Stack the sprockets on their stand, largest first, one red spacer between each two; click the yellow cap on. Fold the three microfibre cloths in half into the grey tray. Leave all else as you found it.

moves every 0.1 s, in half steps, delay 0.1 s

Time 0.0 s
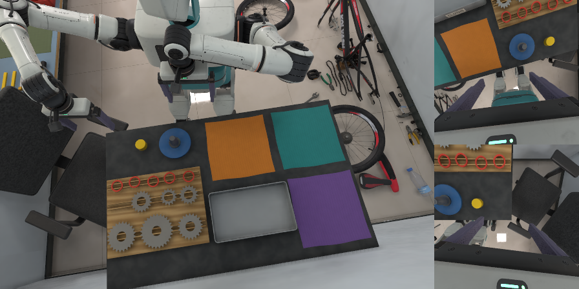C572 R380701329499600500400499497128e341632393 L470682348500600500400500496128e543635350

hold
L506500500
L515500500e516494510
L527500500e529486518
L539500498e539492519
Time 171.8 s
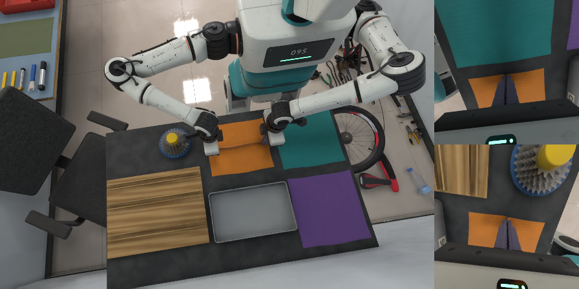C572 R487735320503600500484500599003e420657355 L540735329496600499516500401002e605628338

R498484498 L500486500
R498476500 L500476502
R500468500 L500468500
R500462500 L502462498
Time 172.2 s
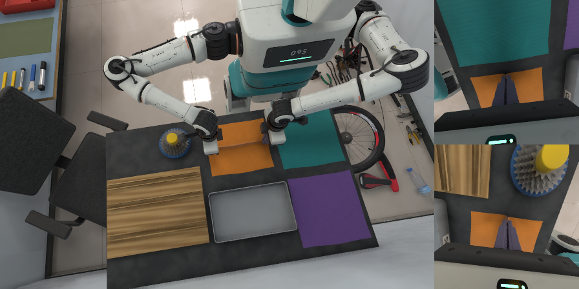C572 R487730320504600500484501599003e419656356 L540730329496600499516500401002e607625339

R500456500502500500500 L502456498502500498500
R500452500 L500454500
R498452500 L500452500
R498454500 L500452500
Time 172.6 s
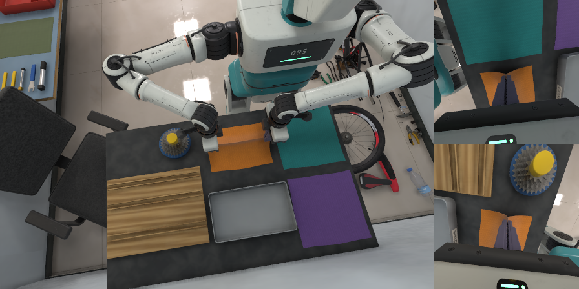C572 R487720320504600501484500599003e419654356 L540720329497600500516500401002e610621340

R500452498 L500452498
R501452496500498500500 L501452496
R502454492 L502454492498500500500
R502454488498500500500 L503456486
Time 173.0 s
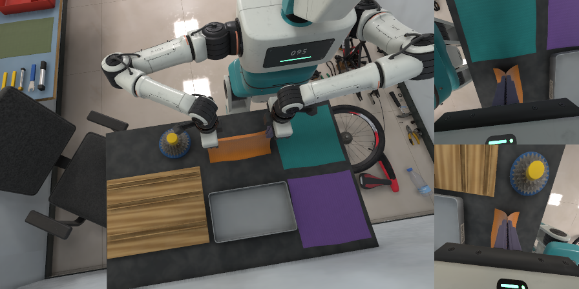C572 R487710319504600500483500599003e420652355 L540710328497600499516500401002e612617343

R501456482496500499500 L503456482496500499500
R502460478496500499500 L504458478
R505462474496500499500 L505462476496500499500
R505468474496500499500 L505468474494498497500e498484512
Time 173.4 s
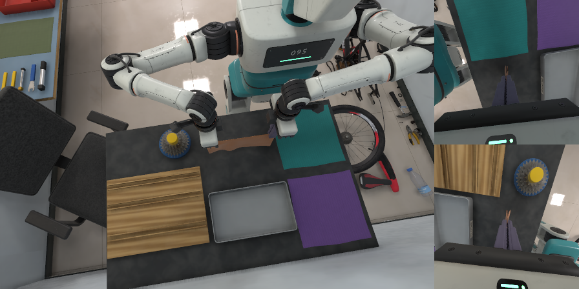C572 R488700315505600498483503598003e421650353 L541700324497600497516497401002e613615345

R504474478494500499500e506484491 L504476478e496484511
R503480484 L503480484496500499500
R502486488496500499500 L503486486
R502490490 L502492490498500500500
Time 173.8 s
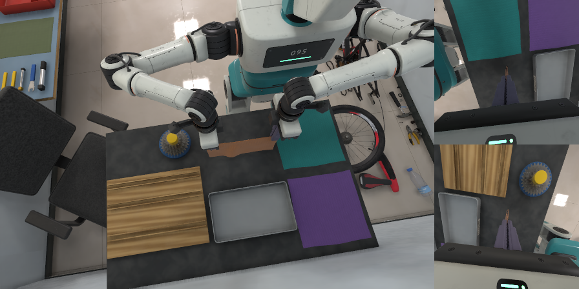C572 R488696311505600495483506598003e422647351 L542696320498600494517494402002e613612346

L501496494
hold
hold
hold
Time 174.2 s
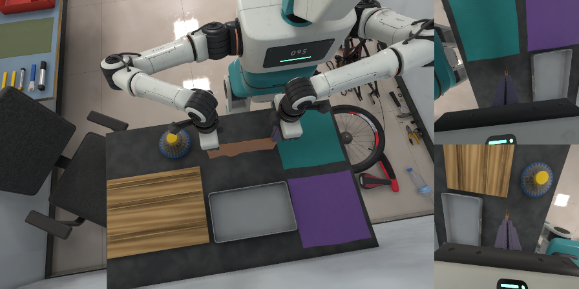C572 R488695310505600494483507598003e423647351 L542695319498600493517494402002e613612346

hold
hold
hold
hold
